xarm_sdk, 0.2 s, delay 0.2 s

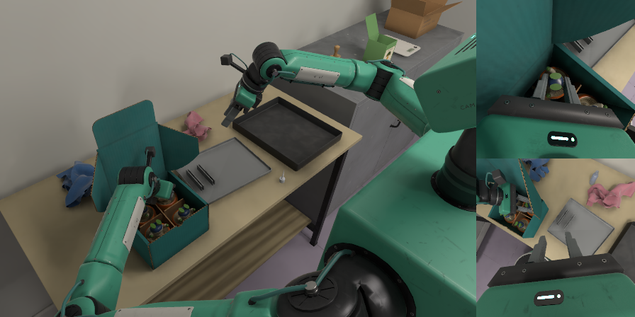R 639 -86 310, 34 33 -88, 65 -76 -3, 40. L 690 119 96, 30 -50 -81, -85 -53 1, 32. Base. Camera 31 467 906, 52 -52 -68, -68 -74 4
right.set_servo_cartesian([638.7, -85.6, 310.3, -177.9, -28.4, 39.5])
right.set_gripper_position(306)
left.set_servo_cartesian([689.9, 118.8, 95.8, 179.3, -35.5, -57.6])
left.set_gripper_position(246)
base.move(0.0, 0.0, 0.0)

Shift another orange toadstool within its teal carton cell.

right.set_servo_cartesian([638.7, -85.5, 310.3, -177.9, -28.4, 39.5])
left.set_servo_cartesian([689.9, 118.9, 94.7, 179.3, -35.5, -57.6])
left.set_gripper_position(308)
